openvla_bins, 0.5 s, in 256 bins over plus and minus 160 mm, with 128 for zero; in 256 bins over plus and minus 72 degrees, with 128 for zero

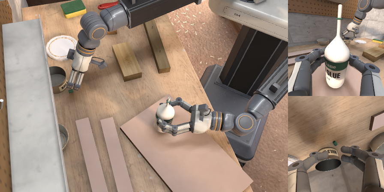R -249 -50 1015, -41 64 65, 3 72 -69, 28, tips 0 -26 130, 12 19 131, -12 19 131. L 59 58 906, -99 -12 12, 16 -82 55, 42, tips 0 32 145, 12 -27 146, -12 -28 146. Camera 1780, 5 -53 -85

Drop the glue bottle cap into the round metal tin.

128 128 128 128 128 128 35 128 132 128 128 128 127 128 127 128 128 128 128 128 128 128 53 128 128 128 128 128 128 128 128 128
